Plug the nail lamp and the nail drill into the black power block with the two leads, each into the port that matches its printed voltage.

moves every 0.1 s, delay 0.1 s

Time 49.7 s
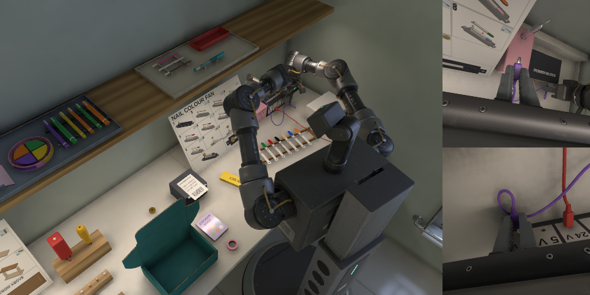C548 R588817611500600500429500430011e623733561 L540770571481578559568466566011e516705483

R494500505
R493500506
R493500508
R492500508
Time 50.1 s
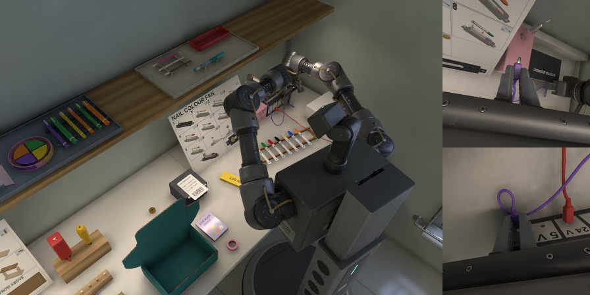C548 R587817612501600499428500430011e617735560 L541770571481578560568466565011e516705483

R492500509502500501500
R493500506
hold
hold
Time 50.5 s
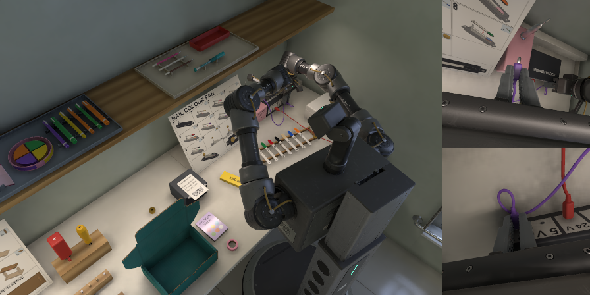C548 R586817613501600498428500431011e613737559 L541770571481578560568466565011e516705483

hold
R498500503
R500500499
R501500499
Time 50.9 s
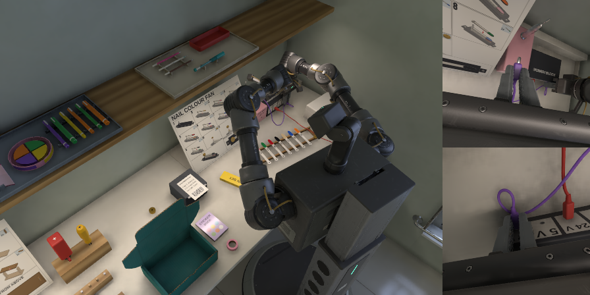C548 R586817613501600500428501430011e616735560 L540770571481578559568466566011e516705483

R501500499
hold
hold
R501500499 L501499500
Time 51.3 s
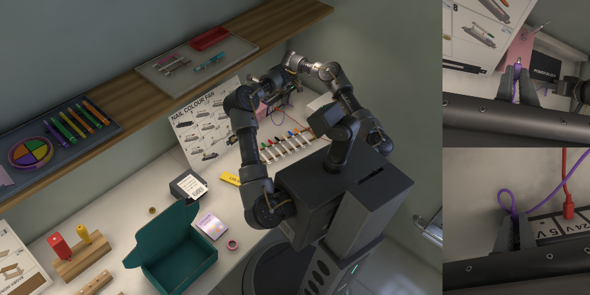C548 R586817613500600500428500430011e618735561 L540770571481578559568466566011e515705483

hold
hold
hold
R500499500500500500500
hold
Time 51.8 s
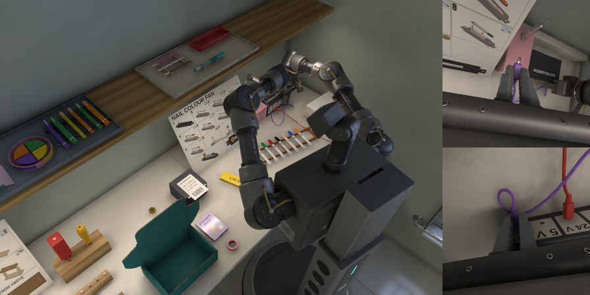C548 R586817613500600500429500430011e619735561 L540770571481578559568466566011e516705483

hold
hold
R500499500
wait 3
R500500500500500500515
hold
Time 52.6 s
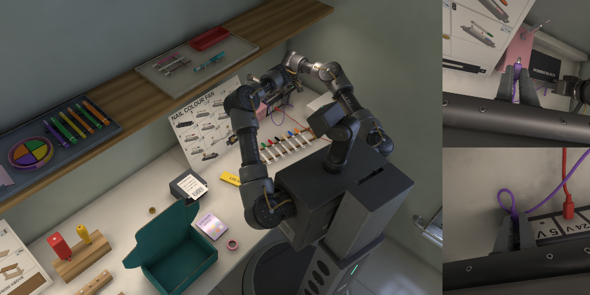C548 R586817613500600500428500430011e618735560 L541770571481578559568466566011e516705483

hold
hold
R500498499 L500501500
R501491498 L502503501500501499500
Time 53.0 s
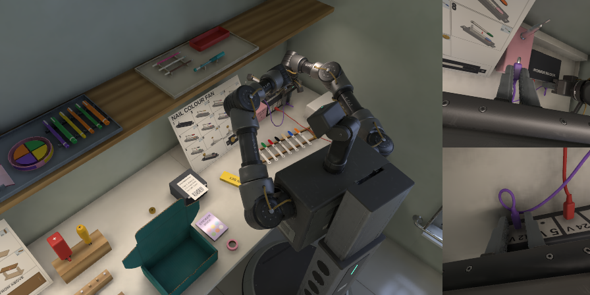C548 R586817613500600500428500430026e618735560 L541770571481578559568466566011e516705483

R502482496 L505508504500501497500
R500468491502498502500 L510515508501501495500
R497458485505496505500 L515522511501501493500
R491454479508493509500 L519527513502502491500
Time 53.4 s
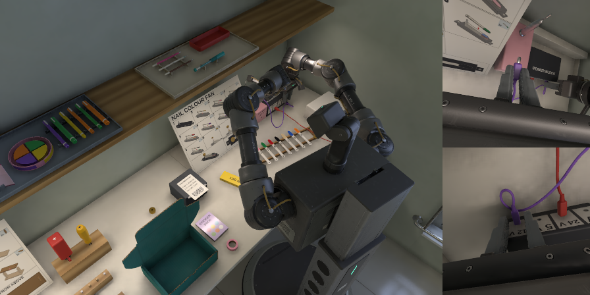C548 R586811611499600501429500429026e622730560 L542773573485579560567464565011e516708485

R486459474509491511500e552471496 L521529513502502491500
R478468473510489512500 L521529510502502491500
R471478475509488512500 L520528505502502492500
R460487481507486512500 L521528498503502493500
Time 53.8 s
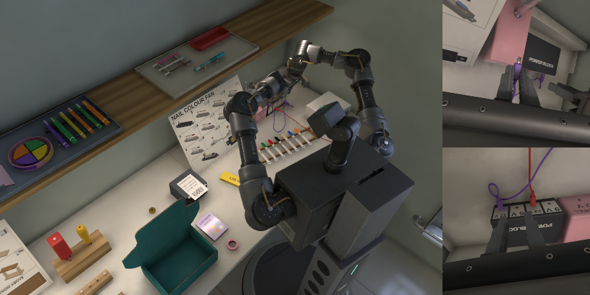C548 R579793601483597514439501421026e644718559 L552786578497579562563454562011e515720490

R450494487505484510500 L521529494503502493500
R443499492503483506500 L517531491502501494500
R440503494502483503500 L510533492500501495500
R442504492501483501500e450502496 L503536496500501497500e495522504
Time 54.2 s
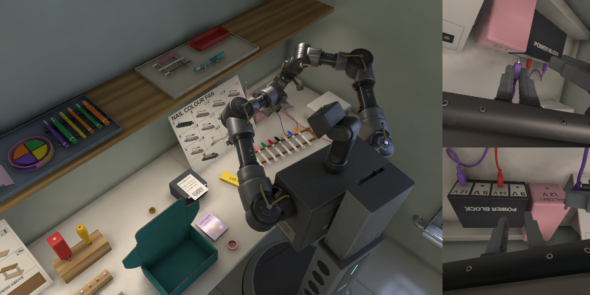C548 R563791596469594516455500411026e639719560 L559796576504577564561447559011e512727491

R450506490500485501500e454502494 L499537501500501498500e496523504
R467507491500490501500 L497531503
R484509495500495500500 L497521504500501499500
R495506498 L498510503
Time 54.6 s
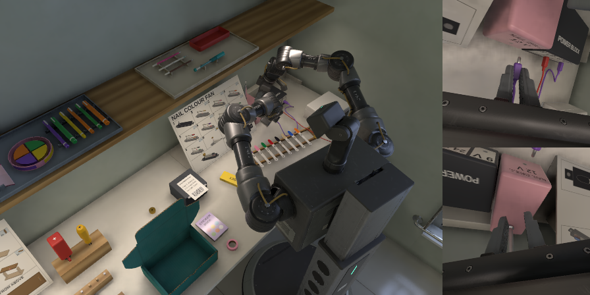C548 R543793593466594509474500403026e622720558 L559810576507577564559445559011e511736493

L500503501
hold
hold
R500501500 L500501500
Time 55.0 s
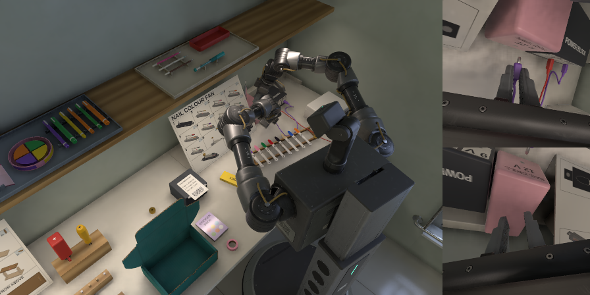C548 R541795593466594509475500403026e620721558 L559813577508577564559445559011e510738493

R500508500 L498505501
R499516500 L496509503
R499519499 L495510504
R500516500 L496508505
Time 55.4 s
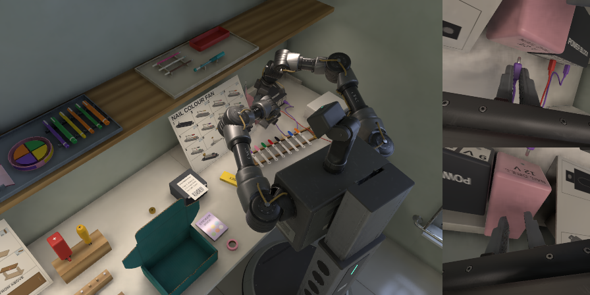C548 R541799592466594509475500403026e620724559 L557815577508577564559445559011e510740493

R500512500 L496504504
R500510499 L496501504
L495500505
R501511500 L494501506
